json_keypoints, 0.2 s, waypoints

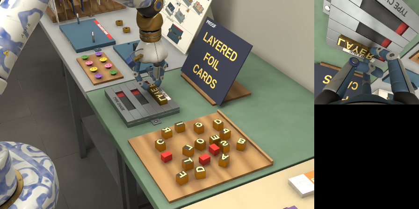R 625 42 37, 0 1 -100, 44 90 1, 29, tips 0 29 102, 17 9 147, -17 9 147. Base. Camera -188 -708 689, 62 56 -54, 65 -76 -4
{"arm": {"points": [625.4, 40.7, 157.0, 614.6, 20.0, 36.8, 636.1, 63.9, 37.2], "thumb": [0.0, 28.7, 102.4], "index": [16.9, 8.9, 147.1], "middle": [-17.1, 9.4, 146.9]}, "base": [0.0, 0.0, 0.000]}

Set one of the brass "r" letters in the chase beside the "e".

{"arm": {"points": [624.5, 39.2, 149.9, 617.0, 24.9, 29.7, 632.2, 56.1, 30.0], "thumb": [0.0, 28.6, 102.5], "index": [10.1, 8.2, 144.6], "middle": [-11.0, 8.6, 144.9]}, "base": [-0.1, -0.1, 0.000]}
